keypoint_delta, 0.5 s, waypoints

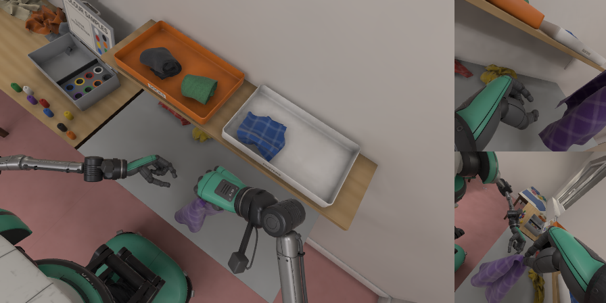R 8 569 131, -20 97 14, -82 -24 52, 0, tips 14 39 125, 17 53 126, 7 45 63, -10 43 56, -22 41 51. L -98 773 230, 78 43 -46, -52 2 -86, 10, tips 15 -29 123, 16 -64 125, 6 -44 74, -10 -40 66, -21 -39 59. Base. Camera 978, 10 91 40, 99 -11 0

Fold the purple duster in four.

R498500497506501502502499511t504531485i506469483m500500500r500500500l500500500 L539507458522487522517488534t500503501i499497501m500500500r500500501l500499500 B500500500
